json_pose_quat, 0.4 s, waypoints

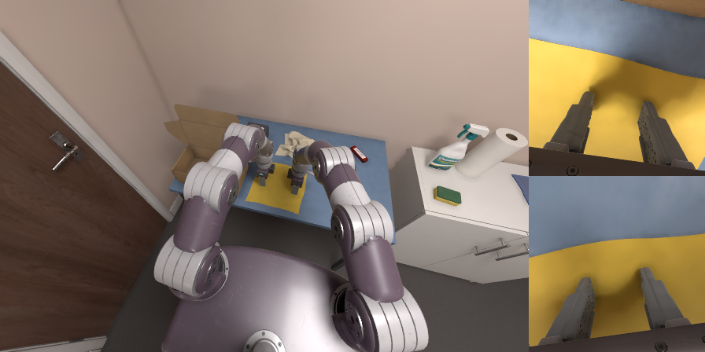R 534 -5 818, -1 -1 -100, -100 1 1, 50. L 541 151 819, 0 0 -100, 100 -1 0, 50. Base. Camera 15 18 1636, 55 14 -83, 24 -97 0
{"right": {"position": [0.534, -0.005, 0.818], "rotation": [0.006, 0.705, -0.709, -0.001], "gripper": 0.050}, "left": {"position": [0.541, 0.151, 0.819], "rotation": [0.000, -0.709, -0.705, -0.001], "gripper": 0.050}, "base": [0.000, 0.000, 0.000]}

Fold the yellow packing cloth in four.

{"right": {"position": [0.532, -0.005, 0.812], "rotation": [0.004, 0.705, -0.709, 0.000]}, "left": {"position": [0.540, 0.151, 0.813], "rotation": [-0.002, -0.709, -0.705, 0.001]}}
